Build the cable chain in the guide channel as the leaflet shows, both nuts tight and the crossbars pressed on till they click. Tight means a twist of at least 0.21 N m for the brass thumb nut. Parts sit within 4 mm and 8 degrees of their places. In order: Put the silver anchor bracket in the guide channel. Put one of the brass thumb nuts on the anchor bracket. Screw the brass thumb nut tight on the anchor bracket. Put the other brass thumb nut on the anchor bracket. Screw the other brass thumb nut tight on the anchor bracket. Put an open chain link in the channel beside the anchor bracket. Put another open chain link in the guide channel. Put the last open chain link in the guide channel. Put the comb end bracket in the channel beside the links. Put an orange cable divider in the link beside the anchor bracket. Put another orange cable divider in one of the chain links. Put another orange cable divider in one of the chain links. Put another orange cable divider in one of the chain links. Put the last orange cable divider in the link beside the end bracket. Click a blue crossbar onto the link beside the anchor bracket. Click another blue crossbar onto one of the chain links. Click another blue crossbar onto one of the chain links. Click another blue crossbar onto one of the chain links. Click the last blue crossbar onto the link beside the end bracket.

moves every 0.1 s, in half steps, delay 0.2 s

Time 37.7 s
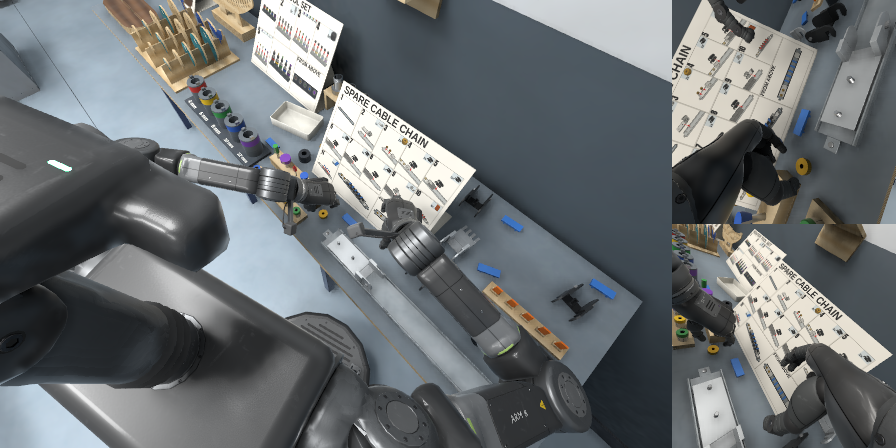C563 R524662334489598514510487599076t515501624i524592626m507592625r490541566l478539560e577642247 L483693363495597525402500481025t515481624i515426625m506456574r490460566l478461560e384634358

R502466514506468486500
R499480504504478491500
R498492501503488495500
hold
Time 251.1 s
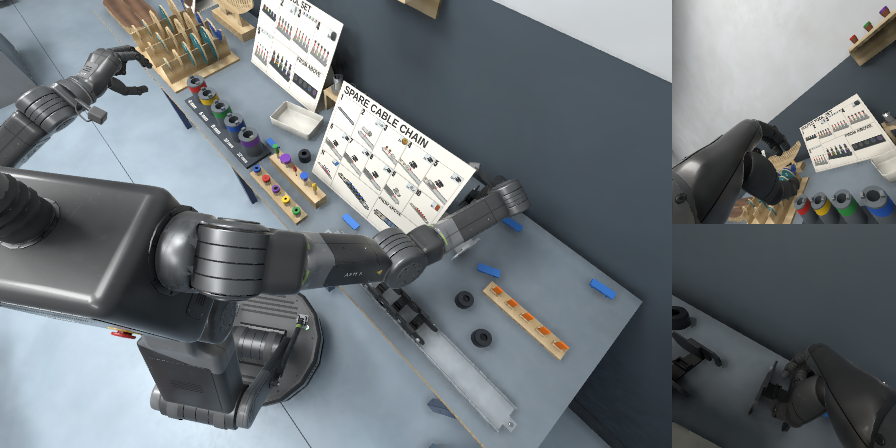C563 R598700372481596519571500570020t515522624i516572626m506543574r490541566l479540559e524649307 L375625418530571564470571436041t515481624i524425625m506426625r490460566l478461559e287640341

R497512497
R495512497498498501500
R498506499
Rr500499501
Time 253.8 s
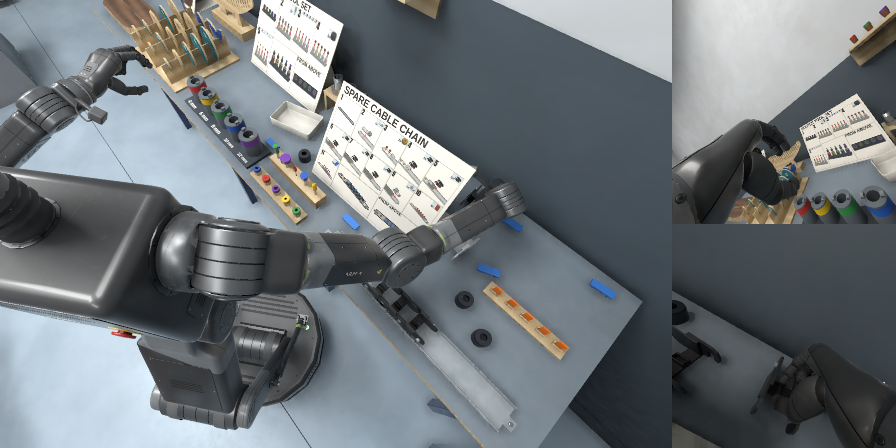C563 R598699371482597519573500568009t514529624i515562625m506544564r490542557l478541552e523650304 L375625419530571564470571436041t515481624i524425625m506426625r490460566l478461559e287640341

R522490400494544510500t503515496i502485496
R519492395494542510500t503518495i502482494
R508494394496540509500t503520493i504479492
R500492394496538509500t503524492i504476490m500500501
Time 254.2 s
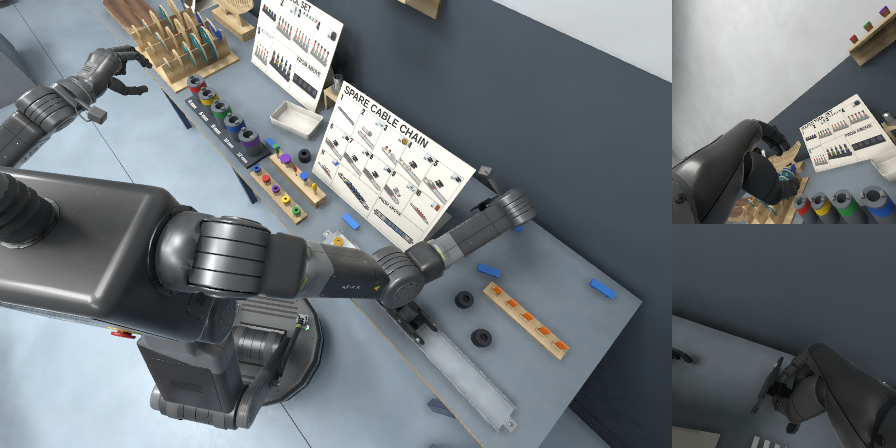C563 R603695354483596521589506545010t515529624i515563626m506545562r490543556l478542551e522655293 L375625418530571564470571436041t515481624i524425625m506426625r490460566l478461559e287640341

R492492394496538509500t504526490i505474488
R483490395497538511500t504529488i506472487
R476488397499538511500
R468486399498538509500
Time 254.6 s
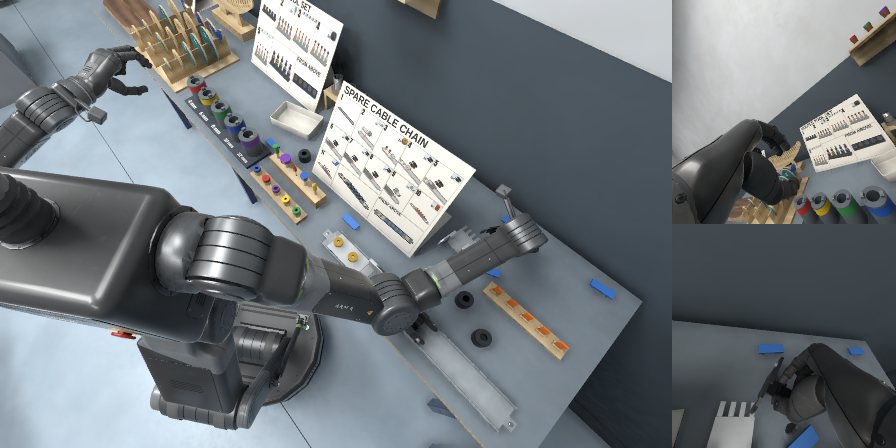C563 R603694332483596524598513518009t515529624i515562625m506545563r490543556l478542551e517659281 L375625418530571564470571436041t515481624i524425625m506426625r490460566l478461559e287640341

R458484401498538509500
R451482406500538506500
R444480410499536504500
R437480416499534504500
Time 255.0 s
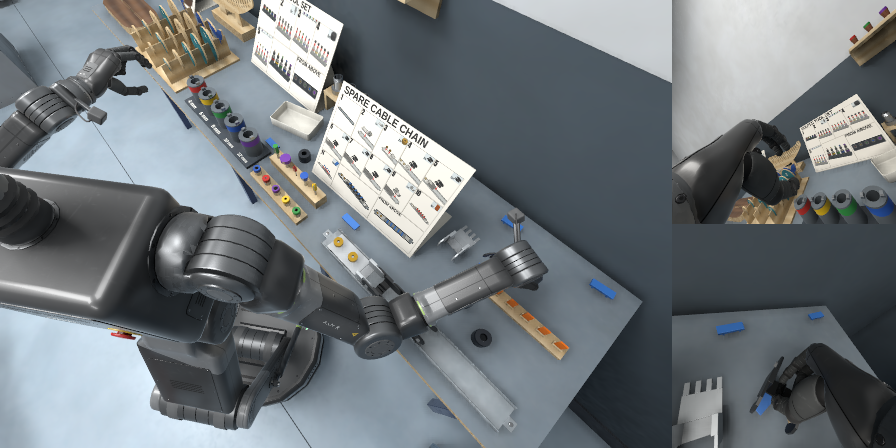C563 R596691311485595529598519490009t515529624i515562625m506545563r490543556l478542551e508665272 L375625418530571564470571436041t515481624i524425625m506426625r490460566l478461559e287640341

R430480420499534502500
R425480425498532499500
R421482431497532497500
R416482436496532495500
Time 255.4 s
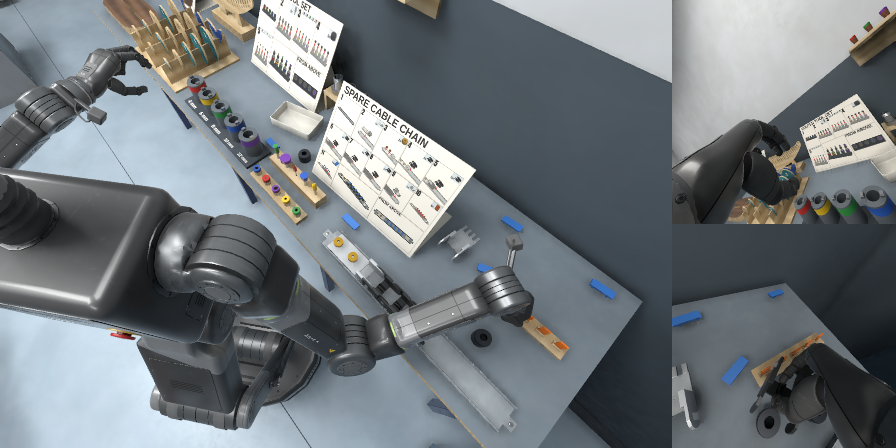C563 R583687292492595532592519465009t515529624i515562625m506545563r490543556l478542551e494671265 L375625418530571564470571436041t515481624i524425625m506426625r490460566l478461559e287640341

R409484442494532493500
R405490449491532490500
R405500458489534489500
R412512466486534487500
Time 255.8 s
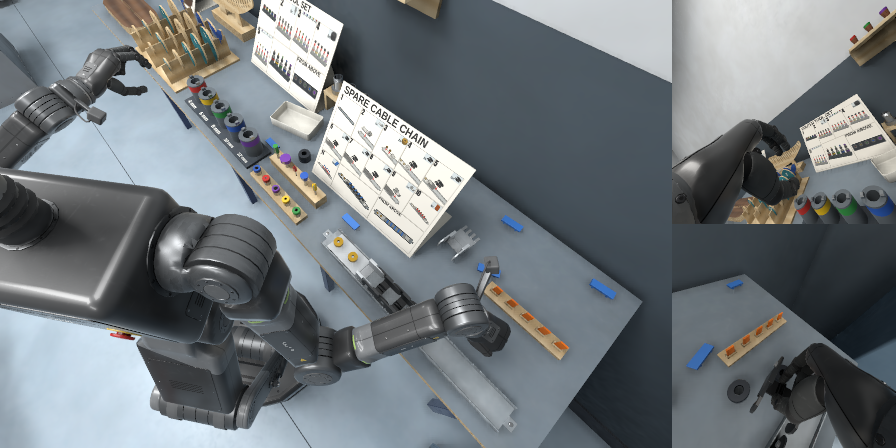C563 R566683278505596529582513444009t515529624i515562625m506545563r490543556l478542551e476677262 L375625418530571564470571436041t515481624i524425625m506426625r490460566l478461559e287640341

R437528482487528489500e409510515
R467538494492520494500e438500502
R490534503496510499500t501517493i503483492e472494489
R499526502e487494483
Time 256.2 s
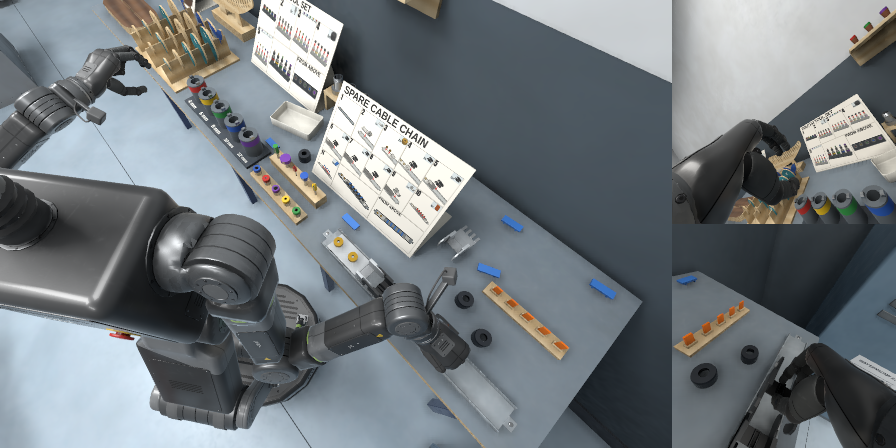C563 R551686271519596518568501426000t516541620i517550621m506545563r490543556l478542551e458679264 L375625418530571564471571436041t515481624i524425625m506426625r490460566l478461559e287640341

R502500501500500500500t499492504i498510504m500498511r500498510l501497509e500500500
Rt499497503i498505503
Rt499499503
Rt500503501i500498501
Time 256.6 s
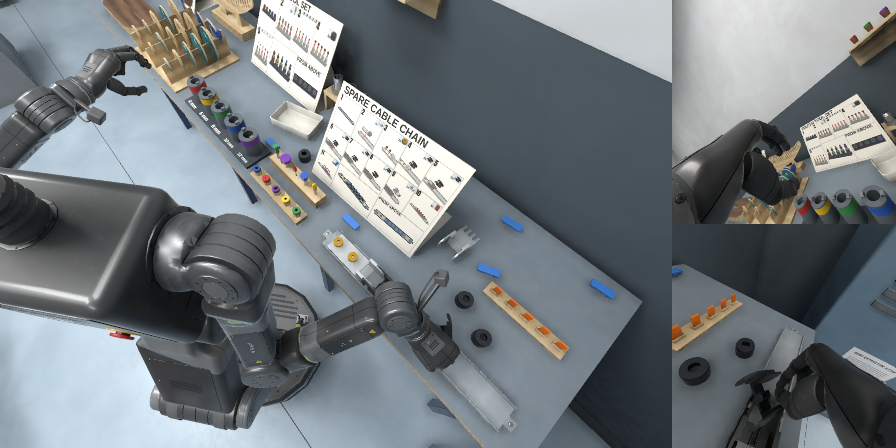C563 R551689271520596517565499424000t515538623i517553624m506543569r490541561l479539556e457678263 L375625418530571564471571436041t515481624i524425625m506426625r490460566l478461559e287639341

Rt500505500i500496500
Rt500505500i501496500m500500501
Rt501512496i502489496m500500499r500500499l500501499
Rt502523490i504478489m500500497r500500497l500500497
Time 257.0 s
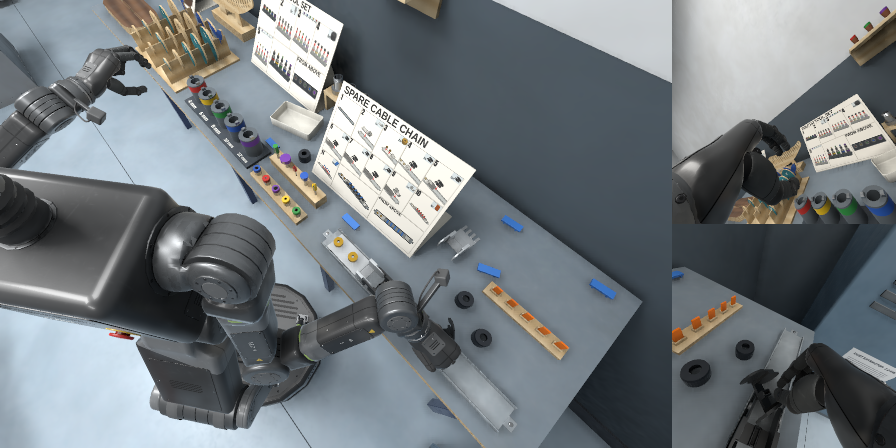C563 R551689271520597517565500424000t515540625i516553626m506543574r490541566l479539560e457678263 L375625418530571564471571436041t515481624i524425625m506426625r490460566l478461559e287640341

R501492502t504530485i506471484l501500497
R501476502500496500500t504529486m500500497r500500497l501500497e514490469
R503468503498488501500m500500497r500500497l501501497e519482449
R504474501494476502500m500500497e512478447
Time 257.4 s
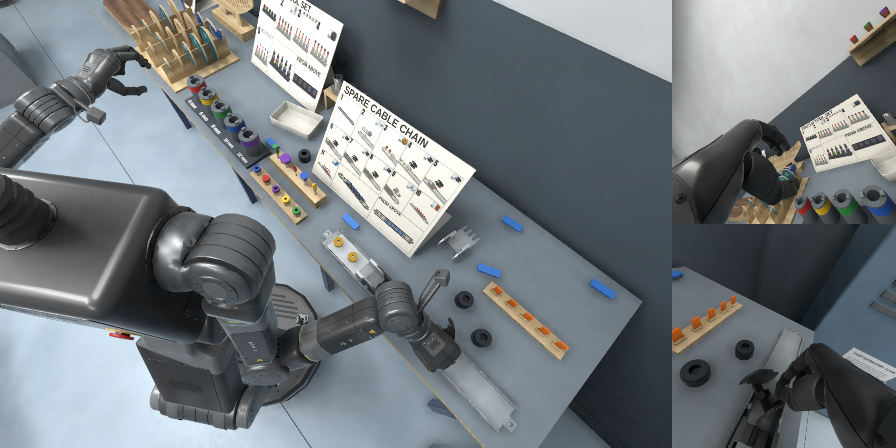C563 R551688271520597517565500424000t514543624i517551625m506543571r490541563l479539557e458678261 L375625418530571564471571436041t515481624i524425625m506426625r490460566l478461559e287640341

R505486503495466504500m500500497r500500497l500500498e504480453
R505492503495462504500m500500497l500500498
R505494505494460502500m500500497r500501497l500500498
R505494505494460502500m500500497l500501498
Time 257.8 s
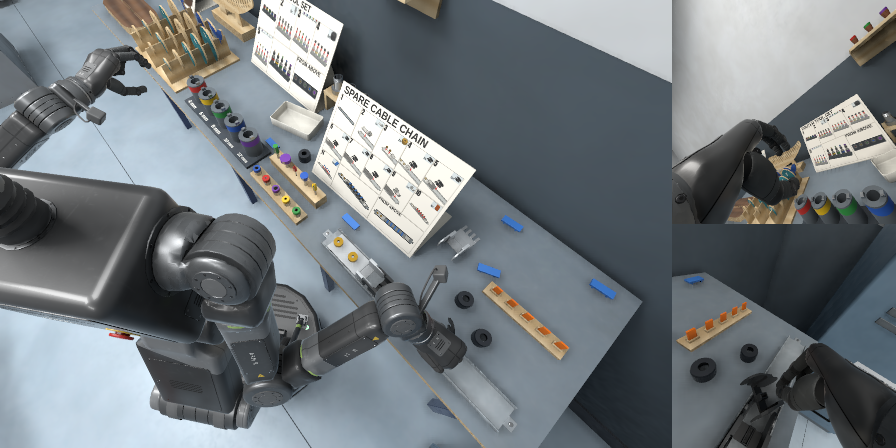C563 R551684271515597517579499438000t513544624i517552625m506543567r491541559l479540554e460673251 L375625418530571564470571436041t515481624i524425625m506426625r490460566l478461559e287640341

R505496503494462502500m500501498r499501498
R505496503494462502500m500501498r499501499l500501499
R505496503494462502500m500501499r499501499l500501499
R505496505494462502500m500501499r500501499
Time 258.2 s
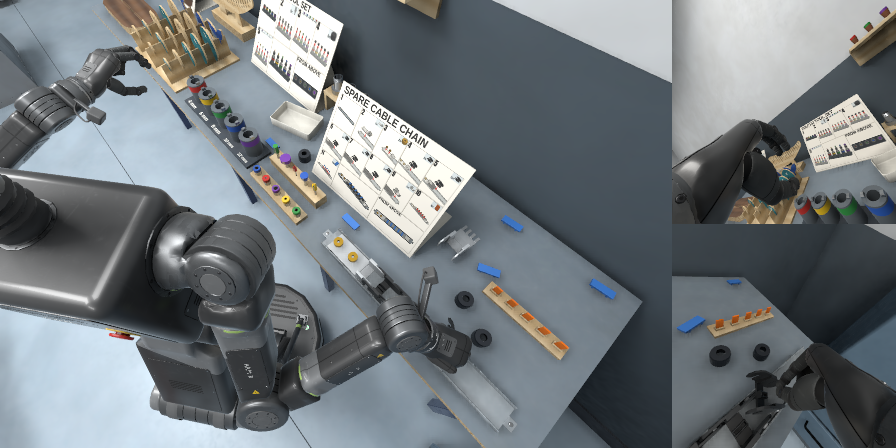C563 R552683272509598516593498463000t513544624i517552625m506544564r490542557l479541552e459668242 L375625418530571564471571436041t515481624i524425625m506426625r490460566l478461559e287640341

R504498505494462502500r500501499
R504498505494462502500
R505496503494466502500
R505498503496476501500
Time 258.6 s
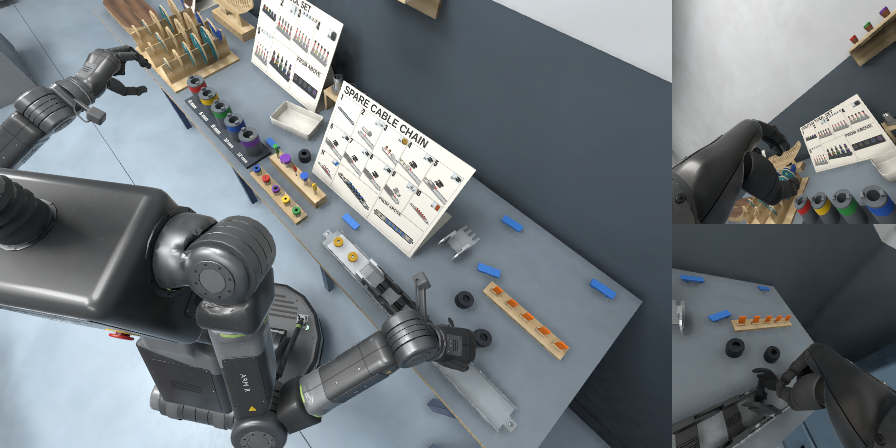C563 R552683272504599513600498490000t513544624i517552625m506545563r490543556l478541551e461662234 L375625418530571564470571436041t515481624i524425625m506426625r490460566l478461559e287640341

R503498503498486501500
R501498502500494500500
hold
R499500502
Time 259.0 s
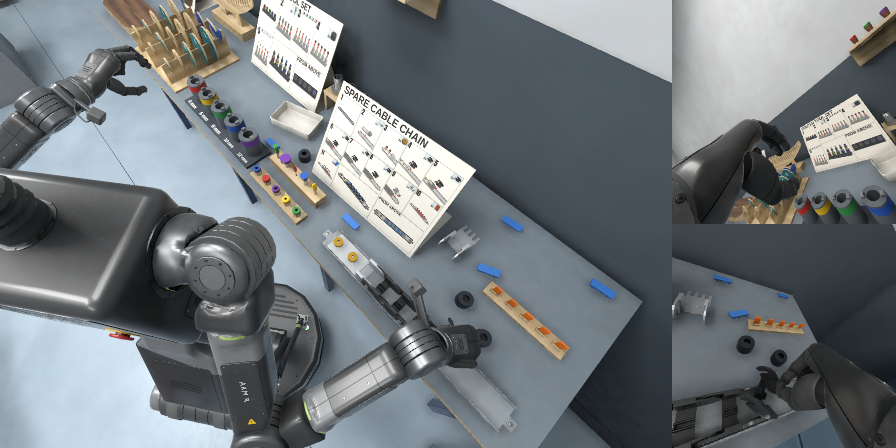C563 R553682272501599511600498506000t513544624i517552625m506545563r490543556l478541551e462659231 L375625418530571564470571436041t515481624i524425625m506426625r490460566l478461559e287640341

hold
Rt505524488i505476488
Rt503512496i502491497m500497509
Rt501484503i501518503m499502533r500499502l500500501
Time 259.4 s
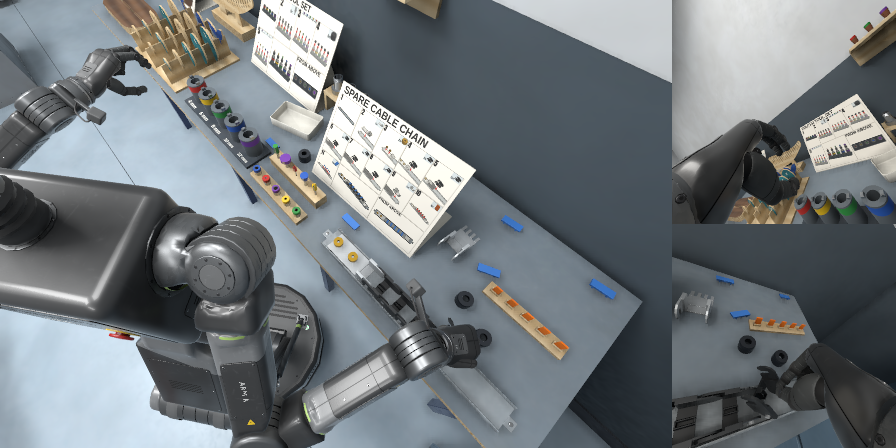C563 R553682272501599511600498506000t513544624i517552625m506545563r490543556l478541551e462659231 L375625418530571564471571436041t515481624i524425625m506426625r490460566l478461559e287640341

Rt501465504i503542502m498533557r500499503l500500503
Rt499455501i505547499m499559549r500497507l501498506
Rt501460497i505529497r500499507l500499504
Rt501475495i504516496m502525504
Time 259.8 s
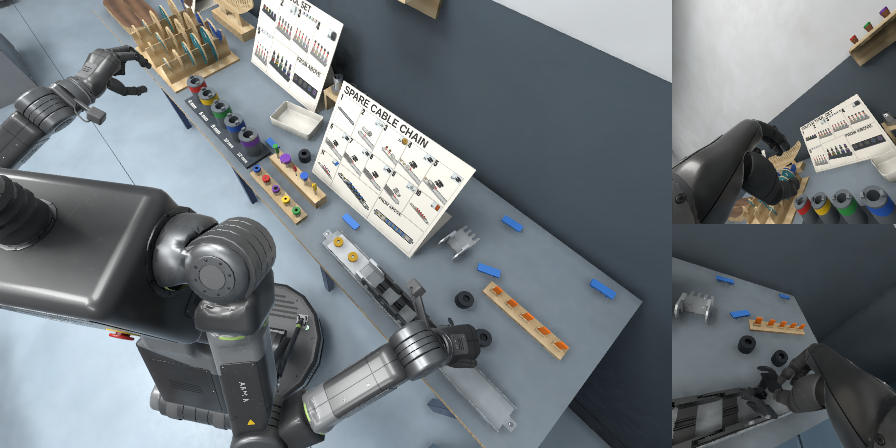C563 R553682273501599512600498506035t514521628i518582629m504560613r490542558l478541553e462659231 L375625418530571564471571436041t515481624i524425625m506426625r490460566l478461559e287640341

Rm501513500r500501503l500500502
Ri501504499r500500502
Rt500503501i501497501m500499500l501499503
R501506502t500510501i500491501m500489499
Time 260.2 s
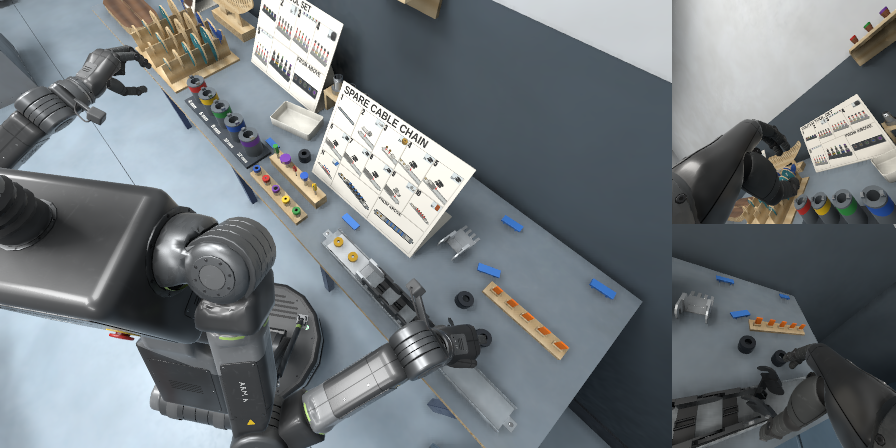C563 R553682273501599512600498506096t515489623i523606624m506603626r490541565l478540557e462659231 L375625418530571564470571436041t515481624i524425625m506426625r490460566l478461559e287640341

R502516501i500489501m500489500
R502526501500498500500i500490500m500495500
R500532500t500505500i500496500m500496500
R500532500i500501500m500498500
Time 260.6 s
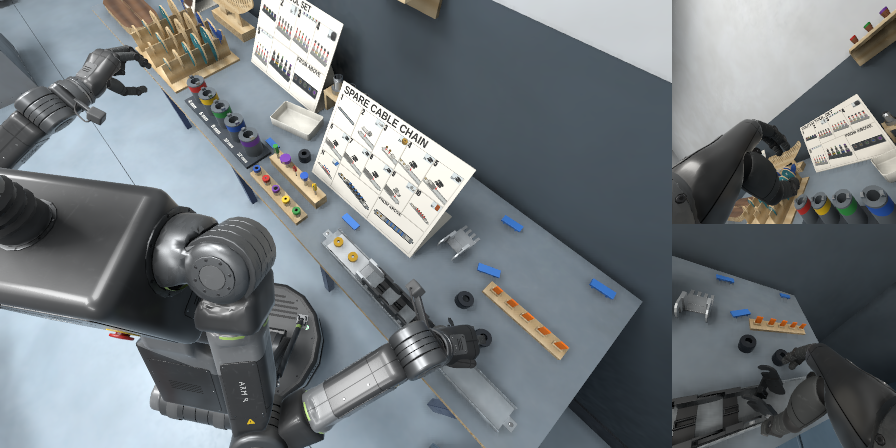C563 R553685272501599512600498506081t515498624i523595626m506594625r490540566l479539559e461660232 L375625418530571564470571436041t515481624i524425625m506426625r490460566l478461559e287640341

R501528502t500510501i500498500m500495500r500500499l500500499
R501518502t500501500i500499500m501500500r500499500l500500501
R501512502m501500500r500500501l500500501
R501506502m500501500r500500501
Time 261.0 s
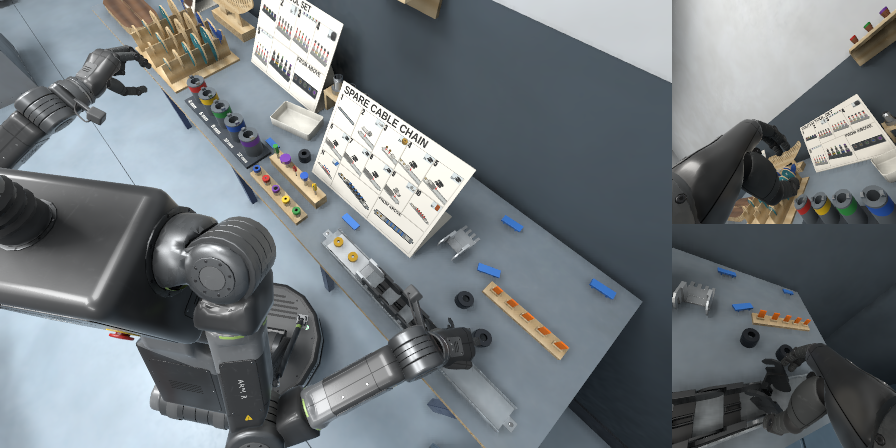C563 R553691272501599512600498507071t515505625i524592626m506590625r490540566l479539559e459662233 L375625418530571564470571436041t515481624i524425625m506426625r490460566l478461559e287640341

hold
Rl500500499
hold
hold
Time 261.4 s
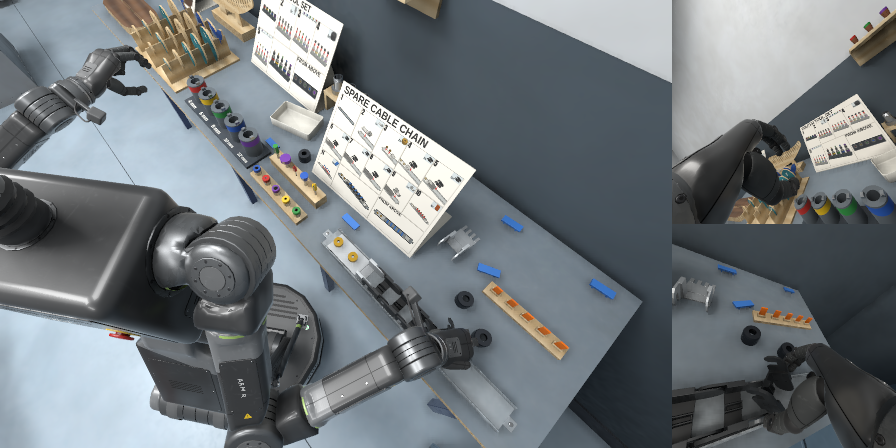C563 R553692272501599512600498507074t515502624i524592626m506591625r490540566l478539559e459662234 L375625418530571564470571436041t515481624i524425625m506426625r490460566l478461559e287640341

hold
R501500504
hold
R501500504
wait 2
Rt500505500i500497500m500496500
Rt500506500i500496500m500495500
Rt500506500m500495500
Rt500505500i500496500m500495500
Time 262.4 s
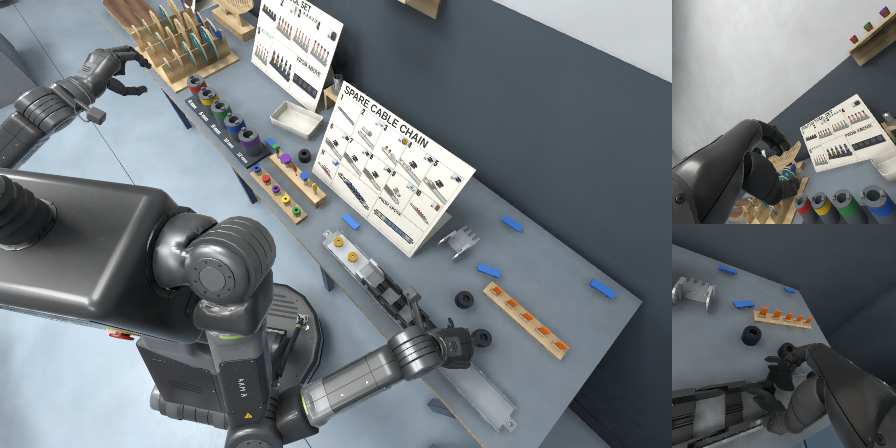C563 R553693273501599512600498507070t515505624i523590626m506589625r490540566l478539559e459662234 L375625418530571564470571436041t515481624i524425625m506426625r490460566l478461559e287640341

Rt500505500i500496500m500495500
Rt500505500i500496500m500495500
Ri500496500m500495500
Rt499499500i500496500m501500500
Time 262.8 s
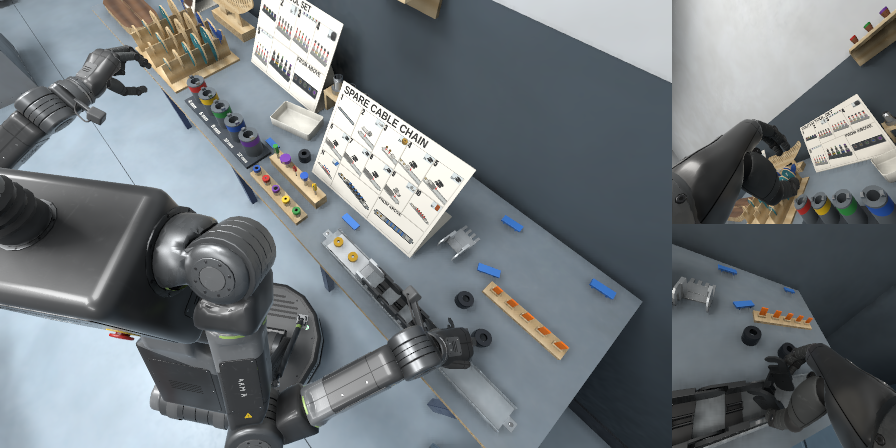C563 R553693273501599512600498507058t516511624i523585626m506583625r490540566l478539559e459662234 L375625418530571564470571436041t515481624i524425625m506426625r490460566l478461559e287640341

R501500502i500496500m500501500
Rt500502500i500500499m500499500
Rt501515499i500495500m500492499r500500498l501500499
Rt502527496i499489499m500487497r500500497l501500497
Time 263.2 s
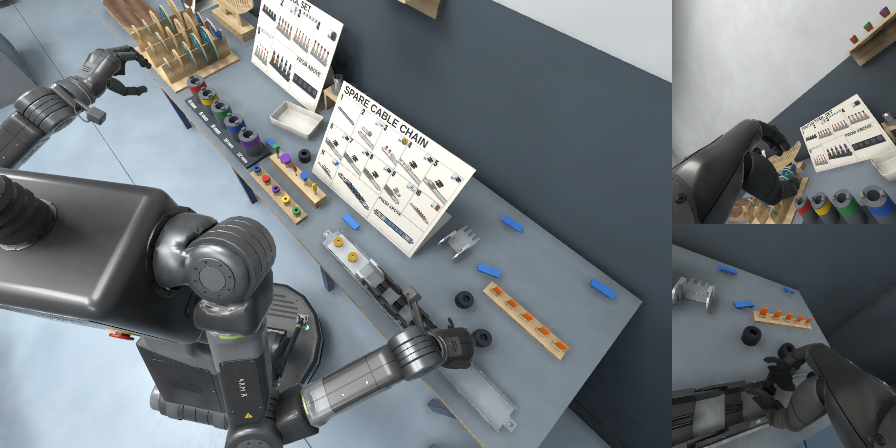C563 R553693273501599512600498507057t515510624i524582626m506583625r490540566l478539559e459662234 L375625418530571564470571436041t515481624i524425625m506426625r490460566l478461559e287640341

Rt502531493i499485498m499485496r500500497
R501496502m499485496r500500497l501500497
R501486502t502531493i499484498m499483496r500500497
R501472502498498501500m500483496r500500497l500500498
